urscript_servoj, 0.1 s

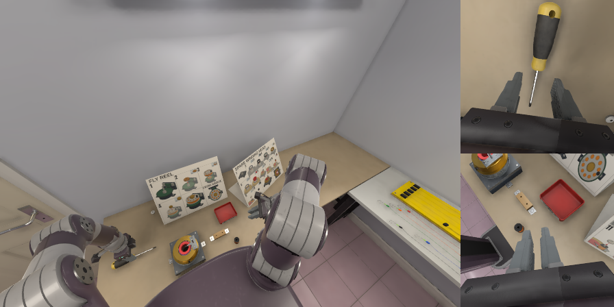R joints 56 6 80 82 53 44 15, 280 -291 187, 31 53 -79, 87 -49 1, 16. L joints 17 46 54 62 0 18 -108, 425 300 62, 0 0 -100, 100 -1 0, 47. Torso joints 863. Base. Camera 16 -38 944, 65 -33 -69, -45 -89 0
servoj([0.9709, 0.0991, 1.3982, 1.4375, 0.9231, 0.7692, 0.2549]) # right
rq_move(212) # right
servoj([0.2993, 0.8104, 0.9409, 1.0786, 0.0055, 0.3147, -1.8894]) # left
rq_move(126) # left
set_torso([0.863])
set_base([0.000, 0.000, 0.0000])

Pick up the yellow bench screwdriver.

set_base([0.000, 0.000, 0.0003])
